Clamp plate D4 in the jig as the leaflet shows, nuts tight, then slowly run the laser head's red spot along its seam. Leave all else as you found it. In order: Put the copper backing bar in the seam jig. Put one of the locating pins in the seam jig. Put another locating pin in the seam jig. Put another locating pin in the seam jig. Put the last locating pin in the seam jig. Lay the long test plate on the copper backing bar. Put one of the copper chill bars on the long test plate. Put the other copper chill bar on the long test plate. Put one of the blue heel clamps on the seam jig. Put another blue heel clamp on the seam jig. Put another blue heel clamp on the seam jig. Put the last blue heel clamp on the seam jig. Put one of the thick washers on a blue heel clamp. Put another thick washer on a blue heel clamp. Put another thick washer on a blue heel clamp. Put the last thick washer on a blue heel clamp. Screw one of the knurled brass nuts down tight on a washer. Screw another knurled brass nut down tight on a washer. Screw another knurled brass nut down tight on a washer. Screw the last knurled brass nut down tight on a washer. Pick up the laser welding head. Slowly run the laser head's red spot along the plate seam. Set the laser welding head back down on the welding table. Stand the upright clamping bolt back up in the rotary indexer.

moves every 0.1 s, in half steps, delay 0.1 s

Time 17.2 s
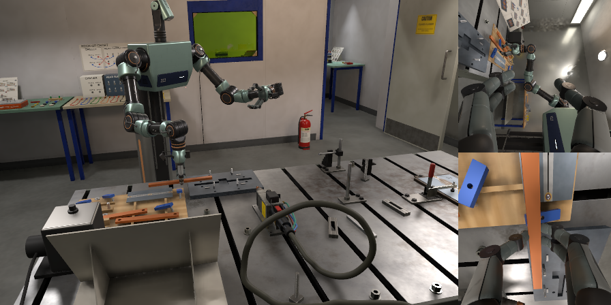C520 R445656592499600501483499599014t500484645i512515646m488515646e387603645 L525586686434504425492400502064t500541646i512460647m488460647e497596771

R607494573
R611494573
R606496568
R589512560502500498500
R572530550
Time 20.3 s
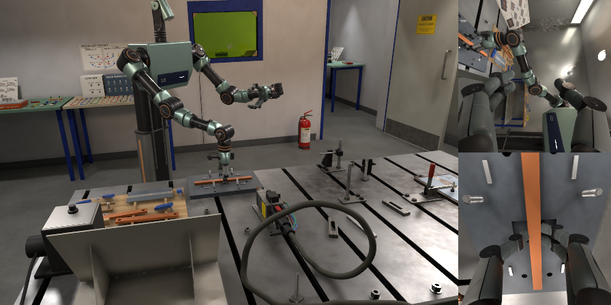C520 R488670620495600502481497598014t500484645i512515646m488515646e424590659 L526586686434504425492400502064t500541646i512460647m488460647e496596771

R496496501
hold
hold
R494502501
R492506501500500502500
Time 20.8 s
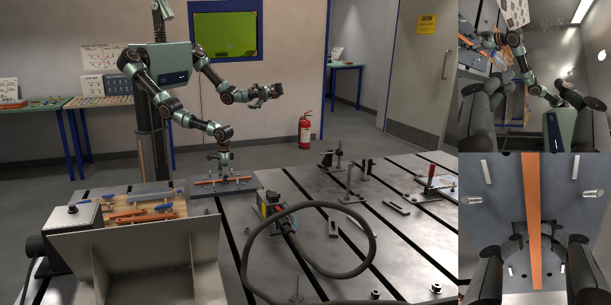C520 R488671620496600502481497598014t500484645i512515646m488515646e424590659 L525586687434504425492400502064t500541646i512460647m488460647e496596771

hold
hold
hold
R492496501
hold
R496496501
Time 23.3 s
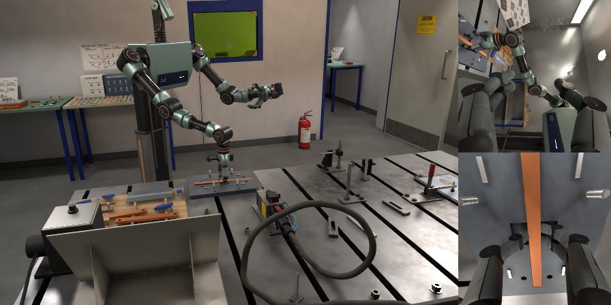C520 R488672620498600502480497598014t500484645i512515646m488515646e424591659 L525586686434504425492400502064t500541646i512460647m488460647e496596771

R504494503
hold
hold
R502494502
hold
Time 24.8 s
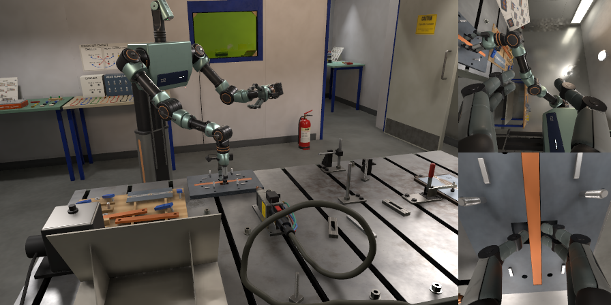C520 R488671620498600503481497598019t500482645i512518647m488517647e423592659 L525586686434504425492400502064t500541646i512460647m488460647e497596771

R496426503500500500500
R496454501
R496484501
R496498499m500501500
hold
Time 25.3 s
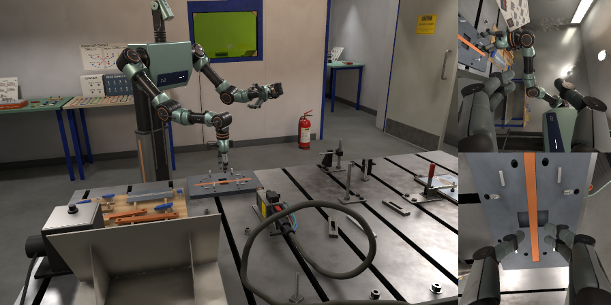C520 R489655621499600502481498598031t500475645i512523647m488523647e422594662 L525586687434504425492400502064t500541646i512460647m488460647e497596771

hold
hold
R452496480500506500500t500502500i500498500m500499500
R409498458498510500500t500509497i500493498m500493498
R384498444498514500500t500502500i500498500m500498500
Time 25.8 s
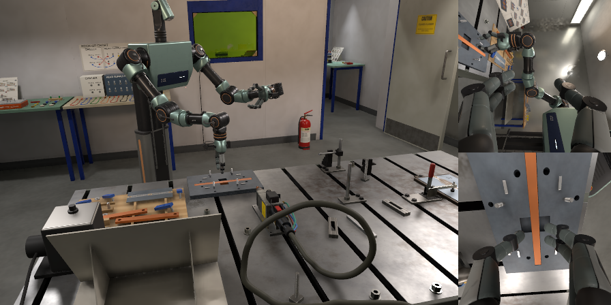C520 R486655619499600503482497598031t500475645i512523647m488524647e419596662 L526586687434504425492400502064t500541646i512460647m488460647e496596771

R377498439500514500500t500509497i500493498m500492498
R379498442500514500500t500499502i500500501m500500501
R381498442500516500500t500504499i500497499m500497499
R381498442500516502500t500496502i500502501m500502501
R378498444500514502500
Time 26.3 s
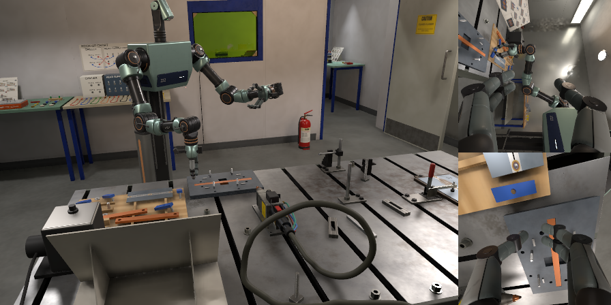C520 R452655602500600501497499600019t500482644i512518646m488518646e394605654 L525586686434504425492400502064t500541646i512460647m488460647e496596771

R378498444500514500500t500497501
R379496442500514500500
R379496442500516500500
R380498444498516500500
R382498444498514500500
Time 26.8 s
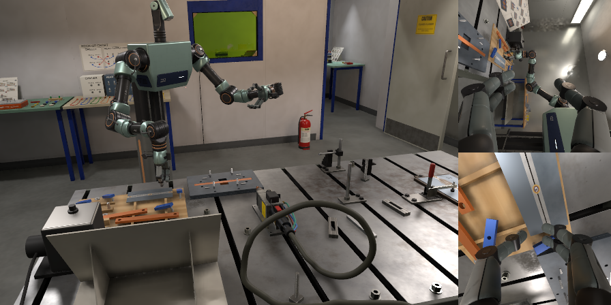C520 R423655587499600501509499600023t500479645i512519646m488520646e364601640 L525586686434504425492400502064t500541646i512460647m488460647e497596771

R379496442498514500500
R382496444500514500500
R380498444500516500500
R380498444498516500500
R382498446498514500500
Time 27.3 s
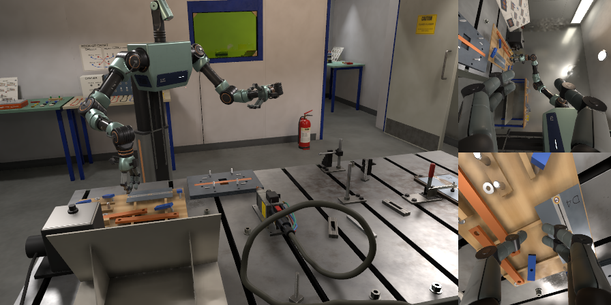C520 R388655570500600501524500597023t500479645i512520646m488520646e340584631 L525586686434504425492400502064t500541646i512460647m488460647e497596771

R401508455498512500500
R426520466500510500500
R458516484
R488504498
R499498504498500502500
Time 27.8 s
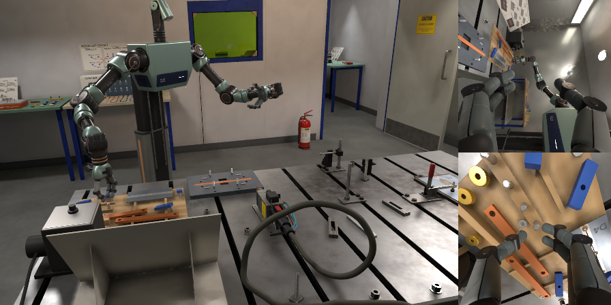C520 R369658560500600501532499595023t500479645i512520646m488520646e334575628 L525586686434504425492400502064t500541646i512460647m488460647e497596771

hold
hold
hold
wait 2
R502498502
hold
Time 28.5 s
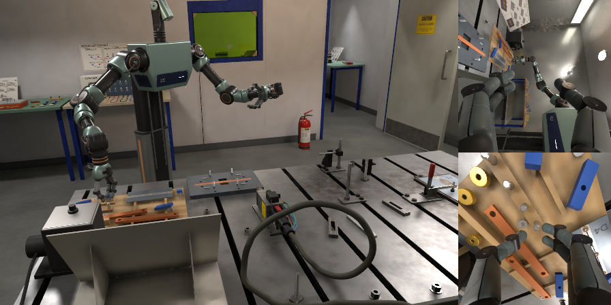C520 R369658560499600500532500595023t500479645i512520646m488520646e334575628 L525586686434504425492400502064t500541646i512460647m488460647e497596771

hold
hold
R497518506
R495538505
R497544506
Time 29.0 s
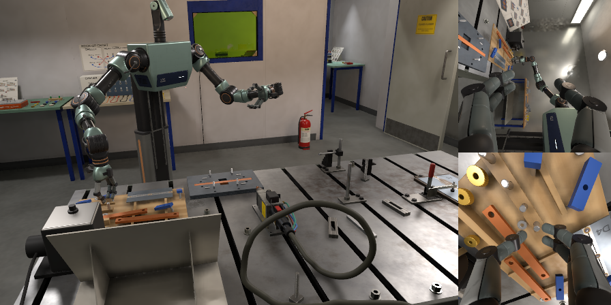C520 R369661560499600500532500595023t500479645i512520646m488520646e334577628 L525586686434504425492400502064t500541646i512460647m488460647e497596771

R497536504500498500500
R499520504
R500504502
hold
hold
hold
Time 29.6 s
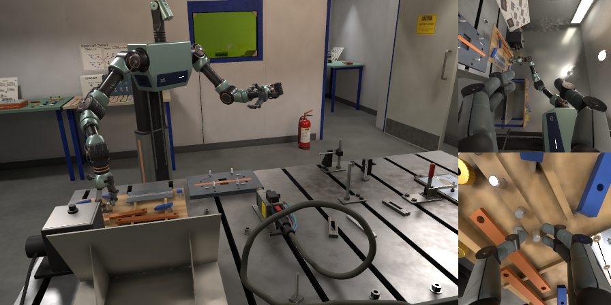C520 R369668561500600500532500595023t500479645i512520646m488520646e339582629 L525586686434504425492400502064t500541646i512460647m488460647e497596771

hold
hold
R498496502
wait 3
Rt500505500i500495500m500496500
hold
Rm500496500
Rt500505500i500495500m500495500
Rt500505500i500495500
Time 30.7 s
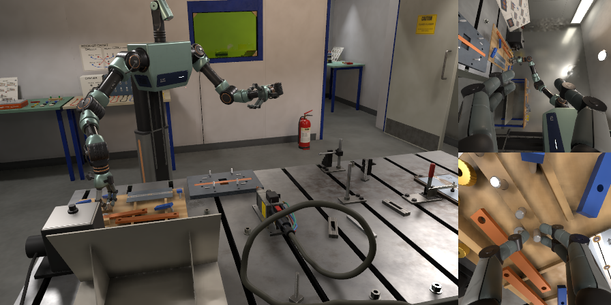C520 R368668560500600500532500595015t500483645i512515647m488516646e339582629 L525586686434504425492400502064t500541646i512460647m488460647e497596771

Ri500495500m500496500
Rt500505500i500495500m500495500
Rt500505500i500495500
Rt500505500i500495500m500495500
Rt500501500i500499500m500499500
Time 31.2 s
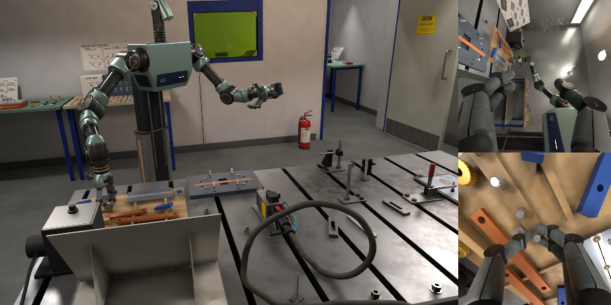C520 R368668560500600500532500595003t500490646i512509647m488511647e339582629 L525586686434504425492400502064t500541646i512460647m488460647e497596771

Rt500503498i500498498m500497498
Rt500504498m500496498
Rt500506498i500497499m500495498
hold
Rm500495498
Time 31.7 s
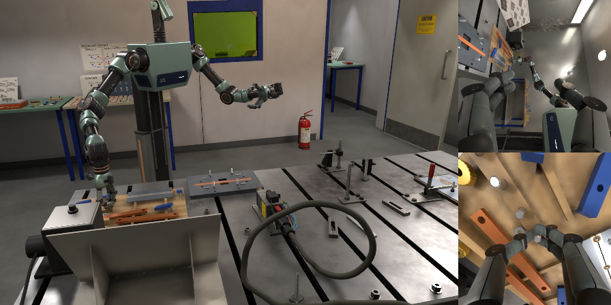C520 R368668560500600500532500595001t500491645i512507646m488510647e339582629 L525586686434504425492400502064t500541646i512460647m488460647e497596771

Rt500504498m500494498
hold
R500482502
R500452502
R513430510500496500500
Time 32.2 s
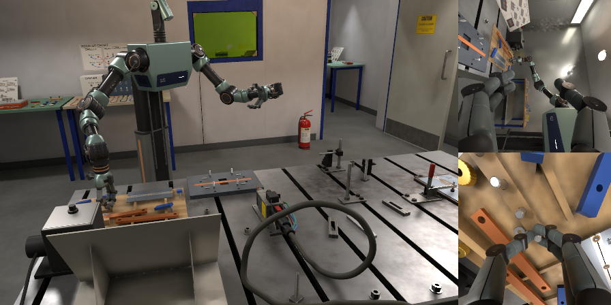C520 R368667560499600500532500595000t500492645i512506646m488510647e338581629 L525586686434504425492400502064t500541646i512460647m488460647e497596771

R539428523500492500500
R571444540502490498500
R598472551502488498500
R611492557502488500500
R617498560502488500500
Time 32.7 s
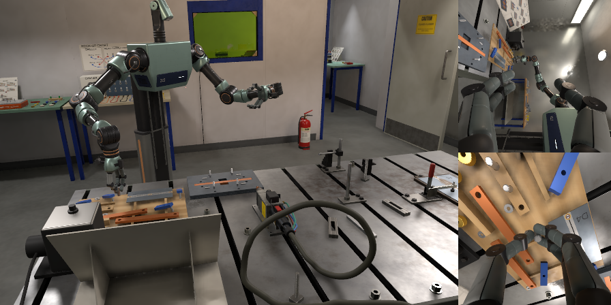C520 R382653568500600501525499597000t500491645i512506646m488510647e334577628 L525586686434504425492400502064t500541646i512460647m488460647e497596771

R617498560502488500500
R615498560502490500500
R615498560502490498500
R617498562502488498500
R617498560502488500500
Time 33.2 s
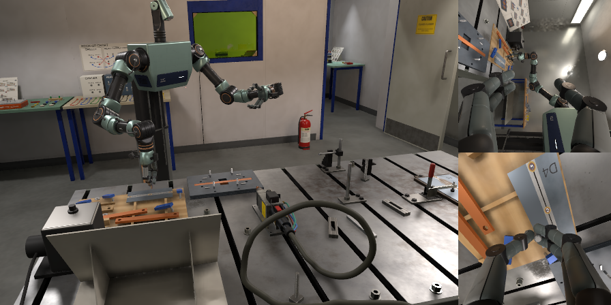C520 R413653583500600502515498599000t500491645i512506646m488510647e355596636 L525586686434504425492400502064t500541646i512460647m488460647e497596771

R617498560502488500500
R617498560500488500500
R617498560500488500500
R611504559500488498500
R602516554500490498500
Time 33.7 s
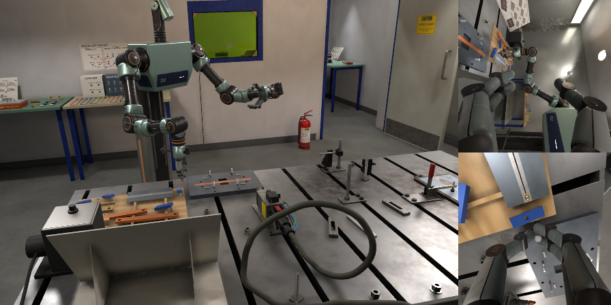C520 R445653599499600504504496600000t500491645i512506646m488510647e385605649 L525586686434504425492400502064t500541646i512460647m488460647e497596771

R575532540502492500500
R543550524
R515546510
R502522502498500498500
hold
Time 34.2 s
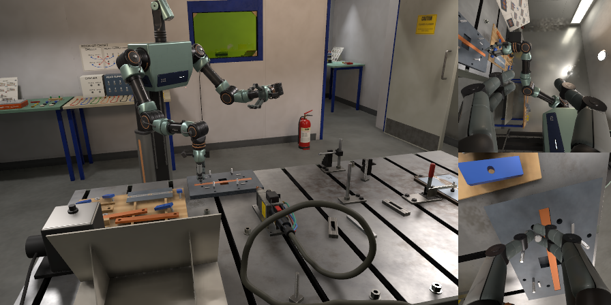C520 R462662608498600505498495600000t500491645i512506646m488510647e401604656 L525586687434504425492400502064t500541646i512460647m488460647e496596771

R498498502
hold
R498500500
R501500496502500498500
R501502496
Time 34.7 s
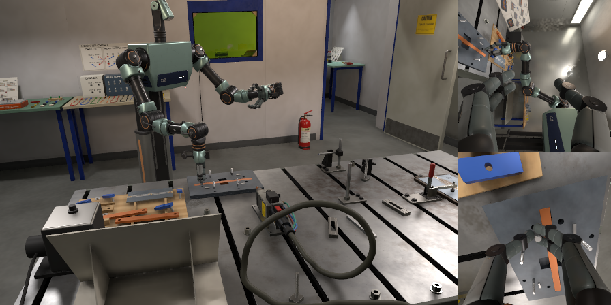C520 R462663608499600504497496600000t500491645i512506646m488510647e401604656 L525586687434504425492400502064t500541646i512460647m488460647e497596771

R500502498
R498504500
R498502502
R498504502
R498506500
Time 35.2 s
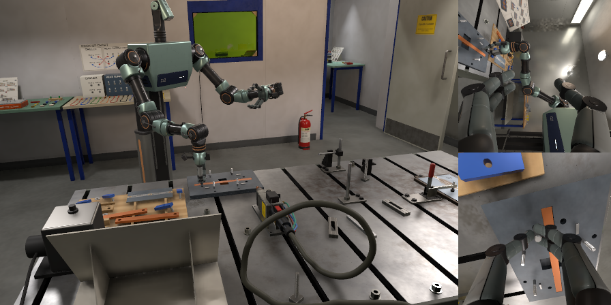C520 R463665607500600505497495600000t500491645i512506646m488510647e401604655 L525586686434504425492400502064t500541646i512460647m488460647e497596771

R498510500
R498514502
R498514502
R498506502
hold
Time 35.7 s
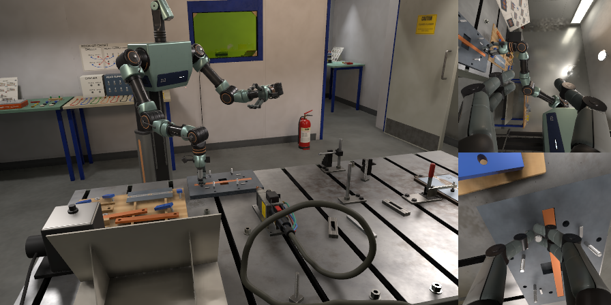C520 R462668607500600505497495600000t500492645i512506646m488510647e401603655 L525586686434504425492400502064t500541646i512460647m488460647e497596771

Ri500499500m500494498
hold
hold
hold
R498500502
hold
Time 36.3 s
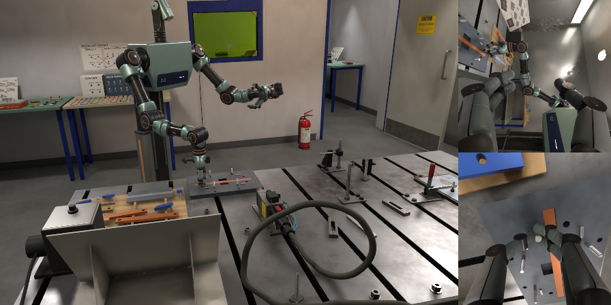C520 R462668607500600505497495600000t500491645i512506646m488510647e401604655 L525586686434504425492400502064t500541646i512460647m488460647e496596771

hold
Rt500503499i500500499m500495498
R498500502500502500500t500501500i500500499m500498500
Rt500499500i500501500m500501500
R498494502500500500500t500498500i500502501m500502500
R498470500t500497500i500504501m500504500
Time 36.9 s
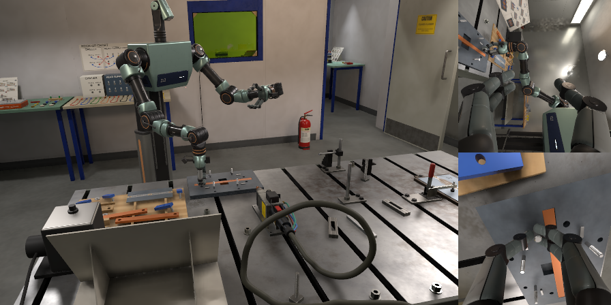C520 R462668607500600505498495600001t500490646i512506646m488511647e401604655 L525586687434504425492400502064t500541646i512460647m488460647e497596771

R495444495500502500500t500496500i500505501m500505500
R466438483500506500500t500490500i500514500m500511500
R433448471498512502500i500511500m500507500
R404470461498514500500
R387490455500514500500
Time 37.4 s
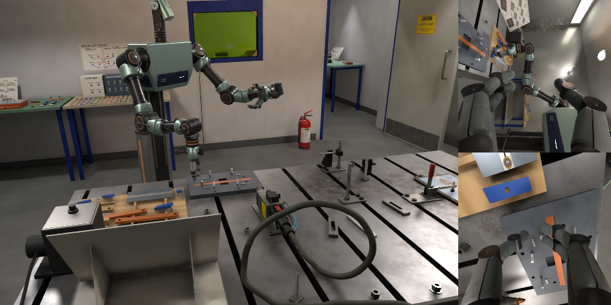C520 R454656603500600504504496600021t500481646i512518647m488520647e395605653 L525586687434504425492400502064t500541646i512460647m488460647e497596771

R379500452500514500500
R381498452500512500500
R383498454500512502500
R383498454500514502500
R385498456498514500500
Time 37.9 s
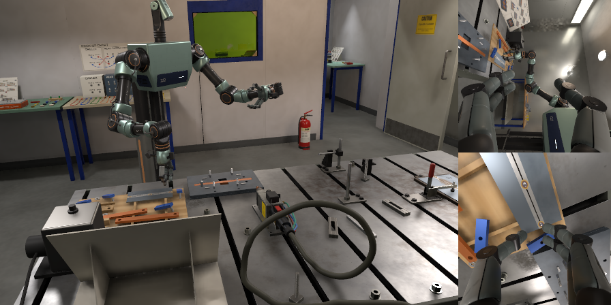C520 R425656591500600503515497599024t500479646i512520647m488520647e366602642 L525586686434504425492400502064t500541646i512460647m488460647e497596771

R381498456498514500500
R383498456498512500500
R383498454500512500500
R383498454500514500500
R387498457498514500500
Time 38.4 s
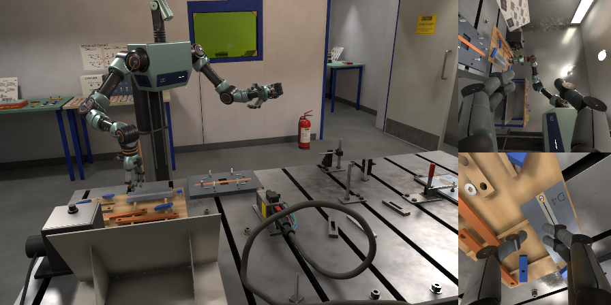C520 R391656577500600503528497596024t500479646i512520647m488520647e339586633 L525586686434504425492400502064t500541646i512460647m488460647e497596771

R387498457498512500500
R385498456498512500500
R383496456498512502500
R381496454498514502500
R385498456498514500500
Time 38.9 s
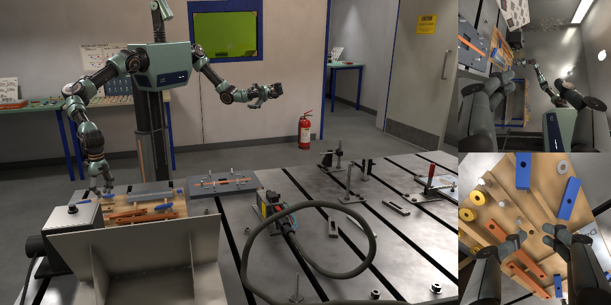C520 R364656566500600501538499592024t500479646i512520647m488520647e326565627 L525586686434504425492400502064t500541646i512460647m488460647e497596771

R388500459498512500500
R404510463498510500500
R431520475500508502500
R461518489500504502500
R490506501
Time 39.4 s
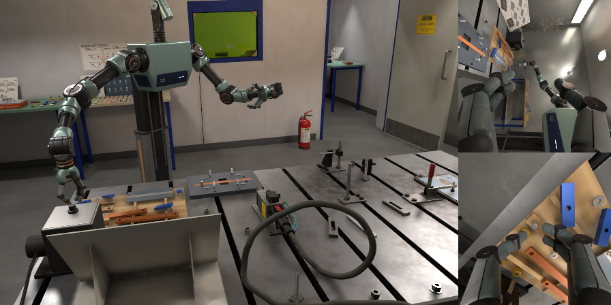C520 R336659554501600501548499588024t500479646i512520647m488520647e328567626 L525586686434504425492400502064t500541646i512460647m488460647e497596771

hold
hold
hold
hold
R502496502
hold
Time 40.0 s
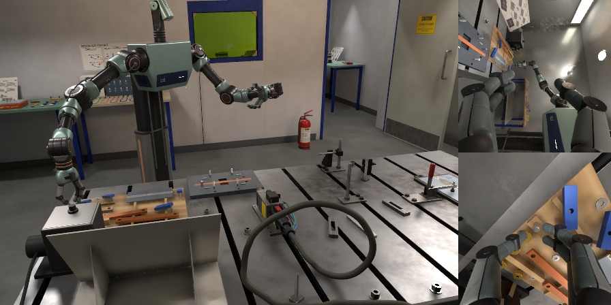C520 R336660554500600500548500588024t500479646i512520647m488520647e329568626 L525586686434504425492400502064t500541646i512460647m488460647e497596771

R501496504
hold
hold
hold
R497514504
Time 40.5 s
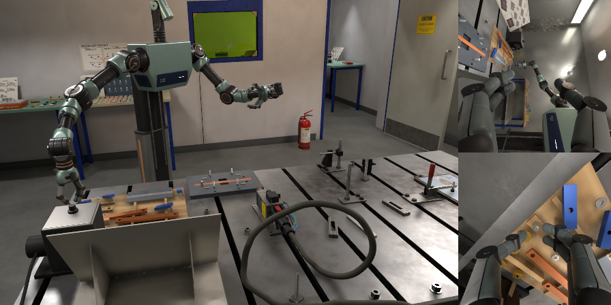C520 R336659554500600500548500588024t500479646i512520647m488520647e329568626 L525586686434504425492400502064t500541646i512460647m488460647e497596771

R497532504
R499538504
R500532502498500500500
R500518502
hold
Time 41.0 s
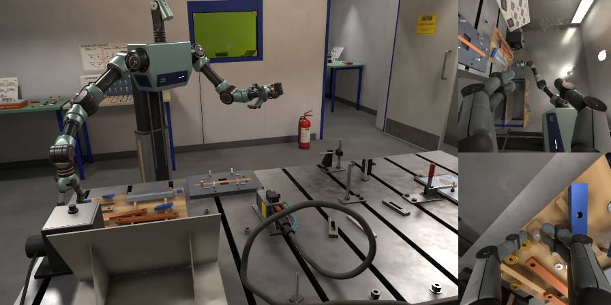C520 R336668554500600500548500588024t500479646i512520647m488520647e334574626 L525586686434504425492400502064t500541646i512460647m488460647e497596771

hold
R499498504
Rt500504500i500495500m500495500
Rt500505500m500494500
Rt500505500i500494500m500494500
Rt500505500i500494500m500494500
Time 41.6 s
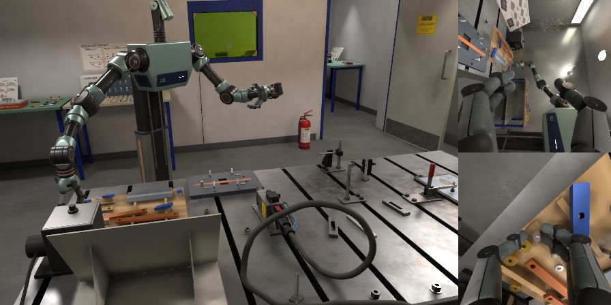C520 R336668554500600500548500588018t500482646i512517647m488517647e335575626 L525586686434504425492400502064t500541646i512460647m488460647e497596771

Rt500505500i500494500m500494500
Rt500505500i500494500m500494500
Rt500505500i500494500m500493500
Rt500505500i500494500m500493500
Rt500501499i500498499m500498499
